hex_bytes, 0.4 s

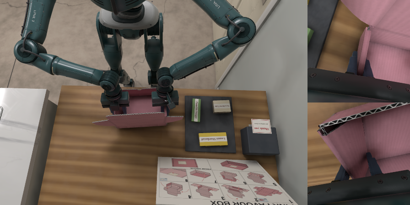R -176 881 250, 2 95 -33, 100 -1 5, 39. L 30 896 249, 2 89 -45, -100 0 -5, 9. Base. Camera 920, -2 95 32, 100 3 0

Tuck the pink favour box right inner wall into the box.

7F17948507FC7817F4DBB800800800800800800FFF800800800
